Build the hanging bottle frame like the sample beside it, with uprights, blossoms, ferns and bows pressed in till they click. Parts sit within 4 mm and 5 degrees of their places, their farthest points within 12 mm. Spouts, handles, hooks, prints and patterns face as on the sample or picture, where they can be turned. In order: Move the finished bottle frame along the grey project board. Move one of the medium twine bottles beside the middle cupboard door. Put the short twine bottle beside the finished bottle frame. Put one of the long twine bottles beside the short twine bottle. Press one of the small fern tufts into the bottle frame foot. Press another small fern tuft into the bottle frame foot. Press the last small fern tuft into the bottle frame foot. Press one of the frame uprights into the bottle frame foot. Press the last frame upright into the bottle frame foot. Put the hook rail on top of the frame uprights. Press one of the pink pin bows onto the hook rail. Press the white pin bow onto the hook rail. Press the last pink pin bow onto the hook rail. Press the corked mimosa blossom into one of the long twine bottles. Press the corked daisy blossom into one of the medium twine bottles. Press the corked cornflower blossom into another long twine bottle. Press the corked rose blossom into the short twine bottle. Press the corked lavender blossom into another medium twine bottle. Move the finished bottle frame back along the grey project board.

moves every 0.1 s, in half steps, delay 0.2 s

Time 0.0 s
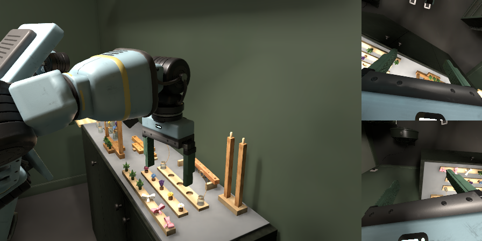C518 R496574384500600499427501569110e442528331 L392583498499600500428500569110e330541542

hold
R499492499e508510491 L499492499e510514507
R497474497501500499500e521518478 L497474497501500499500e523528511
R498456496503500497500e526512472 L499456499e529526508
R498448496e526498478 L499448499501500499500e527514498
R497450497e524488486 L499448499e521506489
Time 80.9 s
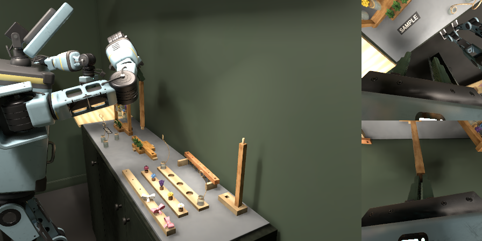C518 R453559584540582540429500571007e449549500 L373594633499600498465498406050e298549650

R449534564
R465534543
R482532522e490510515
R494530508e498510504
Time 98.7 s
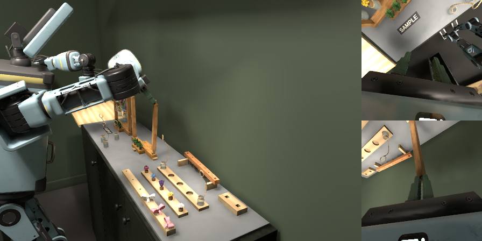C518 R473577550558581512481499598007e456539469 L373594633499600498465498406050e298549650

R501512498
R500506500
R500500500
R500492500
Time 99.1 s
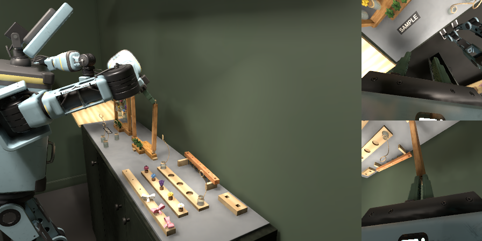C518 R473577550557581512481500598007e456539470 L373594633499600498465498406050e298549650

R500488500
R497484501
hold
hold
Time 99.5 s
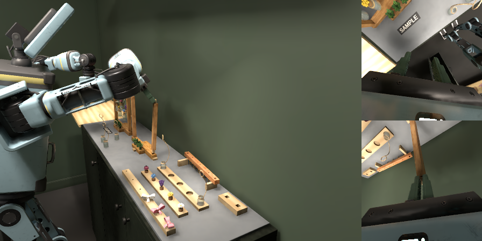C518 R474576550556582511481500598007e456538470 L373594633499600498465498406050e298549650

hold
hold
hold
R495504497
R489508495
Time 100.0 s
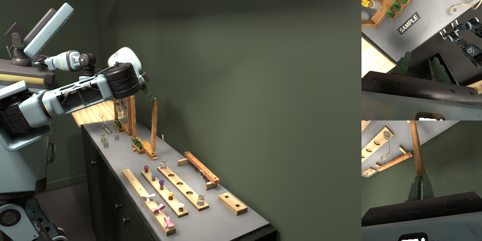C518 R473575550556582511481500598007e456538470 L373594633499600498465498406050e298549650

R495510496
R504512500
R507512504
R507510504
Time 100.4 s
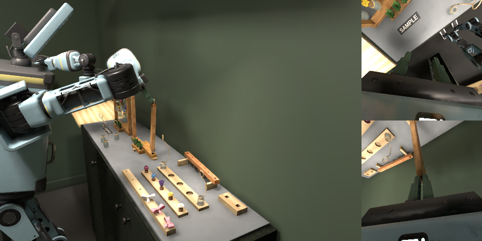C518 R472577549556582511481500598007e456539469 L373594633499600498465498406050e298549650

R502512501
R498516499
R496516498
hold
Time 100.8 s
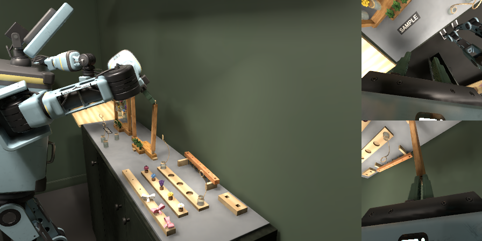C518 R473577550558581512481500598007e457539469 L373594633499600498465498406050e298549650

hold
hold
R500510500497498505500
R500506500
R500498500e498492499
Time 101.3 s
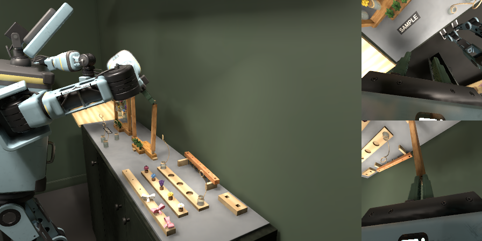C518 R473577550558581512481500598007e457539469 L373594633499600498465498406050e298549650

R500492500
R500486500
R498484499
hold
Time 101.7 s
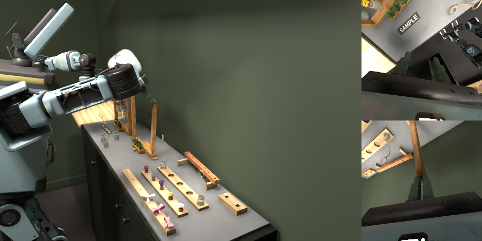C518 R473576550556582511480500598007e456538469 L373594633499600498465498406050e298549650

hold
hold
hold
R497506501500498500500
R495510502500496500500
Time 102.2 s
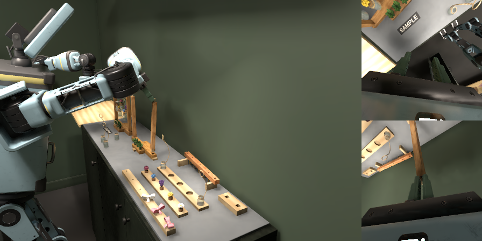C518 R473575550556582511480500598007e456537469 L373594633499600498465498406050e298549650

R499512502
R505512503
R508512502
R508510502
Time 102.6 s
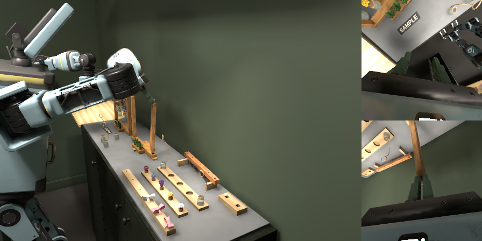C518 R472577550556582512478500598007e456539469 L373594633499600498465498406050e298549650

R504514500
R498518499
hold
hold
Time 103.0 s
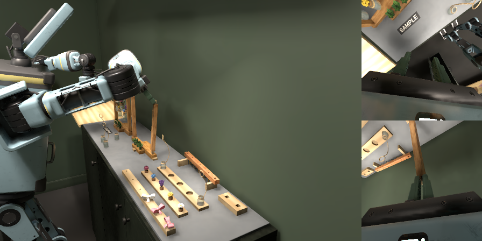C518 R474578550557581513479500598007e457539469 L373594633499600498465498406050e298549650

hold
hold
R500512500
R498506499
R500500500
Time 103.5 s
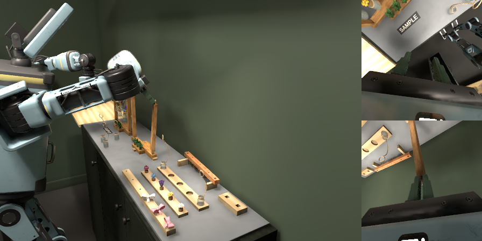C518 R473578550557581513479500598007e457539469 L373594633499600498465498406050e298549650

R500494500
R499488502
R499484502
hold
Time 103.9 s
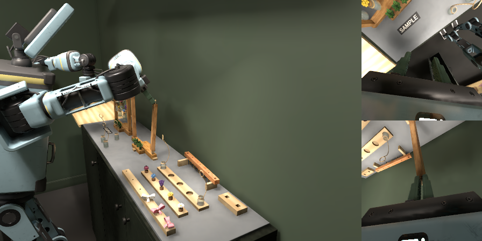C518 R473577550555582512478500598007e456539470 L373594633499600498465498406050e298549650

R500498500
hold
hold
R499506497501498498500
R497510496
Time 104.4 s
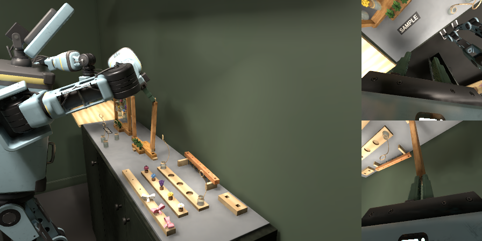C518 R473575550556582512479500598007e456538470 L373594633499600498465498406050e298549650

R501512498
R506510501
R508512502
R508512502
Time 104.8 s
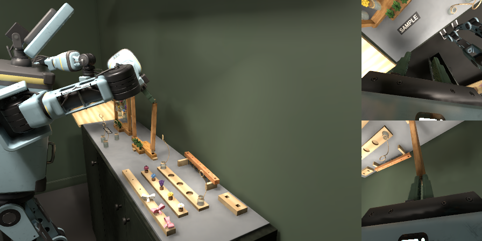C518 R473577550556582513478500597007e457539469 L373594633499600498465498406050e298549650

R504512502
R498510499
hold
R498502499
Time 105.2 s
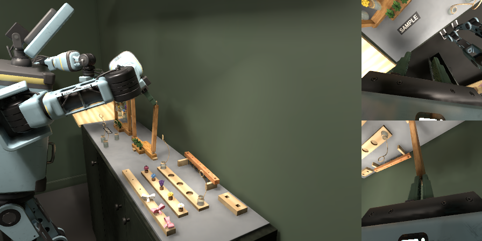C518 R474579550556582513478500597007e457541469 L373594633499600498465498406050e298549650

hold
hold
R500506500e498496499
R500512500
